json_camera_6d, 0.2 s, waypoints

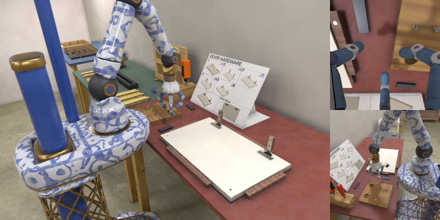R 32 -7 1249, 5 90 42, 1 -42 91, 66, tips 0 -49 146, 30 17 137, -34 19 141. Base. Camera 610, -8 -90 -43
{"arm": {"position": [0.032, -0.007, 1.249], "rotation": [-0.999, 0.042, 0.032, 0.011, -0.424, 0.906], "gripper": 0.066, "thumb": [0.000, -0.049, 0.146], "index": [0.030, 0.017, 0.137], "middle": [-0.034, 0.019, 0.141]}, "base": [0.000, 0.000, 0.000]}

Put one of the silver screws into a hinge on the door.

{"arm": {"position": [-0.031, 0.007, 1.289], "rotation": [-0.998, 0.048, 0.035, 0.011, -0.429, 0.903], "gripper": 0.040, "thumb": [0.000, -0.030, 0.133], "index": [0.021, 0.012, 0.132], "middle": [-0.025, 0.015, 0.133]}, "base": [-0.001, 0.000, 0.000]}
